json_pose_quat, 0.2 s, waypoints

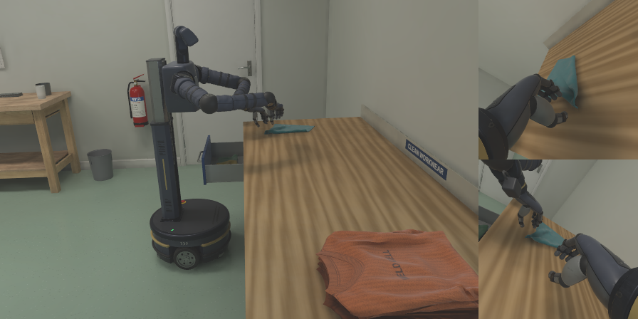R 560 -204 950, 9 33 -94, 27 90 34, 36, tips 15 21 124, 21 72 125, 4 72 125, -13 73 121, -28 74 109. L 498 10 873, 23 12 -97, -88 -40 -26, 35, tips 15 -22 125, 21 -72 125, 4 -72 126, -12 -73 122, -28 -75 109. Base. Camera 479 -2319 1490, -5 94 -34, 100 4 -4
{"right": {"position": [0.560, -0.204, 0.950], "rotation": [0.022, 0.141, 0.975, 0.170], "gripper": 0.036, "thumb": [0.015, 0.021, 0.124], "index": [0.021, 0.072, 0.125], "middle": [0.004, 0.072, 0.125], "ring": [-0.013, 0.073, 0.121], "little": [-0.028, 0.074, 0.109]}, "left": {"position": [0.498, 0.010, 0.873], "rotation": [0.114, -0.833, 0.537, -0.065], "gripper": 0.035, "thumb": [0.015, -0.022, 0.125], "index": [0.021, -0.072, 0.125], "middle": [0.004, -0.072, 0.126], "ring": [-0.012, -0.073, 0.122], "little": [-0.028, -0.075, 0.109]}, "base": [0.000, 0.000, 0.000]}

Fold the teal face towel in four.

{"right": {"position": [0.560, -0.203, 0.950], "little": [-0.028, 0.075, 0.109]}, "left": {"position": [0.501, 0.020, 0.880], "rotation": [0.108, -0.793, 0.596, -0.063], "thumb": [0.015, -0.021, 0.125], "ring": [-0.012, -0.072, 0.122]}}
